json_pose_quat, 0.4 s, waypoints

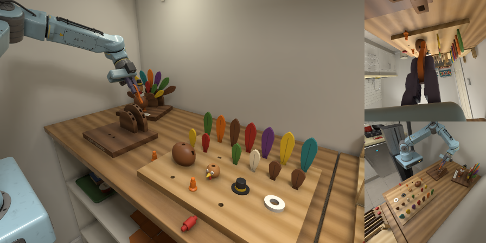R 583 139 192, -1 -61 -79, 100 -1 0, 6. Base. Camera 144 -491 363, 69 62 -38, 66 -75 -1
{"arm": {"position": [0.583, 0.139, 0.192], "rotation": [0.227, 0.672, 0.666, -0.230], "gripper": 0.006}, "base": [0.000, 0.000, 0.000]}

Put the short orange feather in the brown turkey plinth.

{"arm": {"position": [0.565, 0.291, 0.152], "rotation": [0.311, 0.640, 0.627, -0.317], "gripper": 0.001}}
